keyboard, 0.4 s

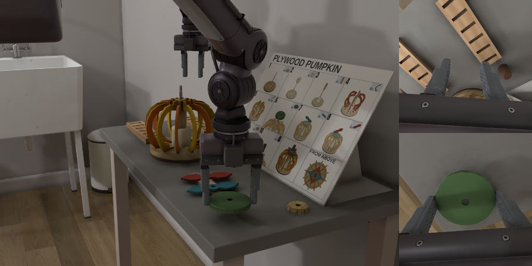R 58 343 759, 0 100 0, 100 0 6, 79. L -21 203 1402, 0 100 0, 96 0 -28, 40. Base. Camera 1146, 0 28 96, 100 0 0

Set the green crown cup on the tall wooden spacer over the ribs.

R> a27 r48 w94 x9
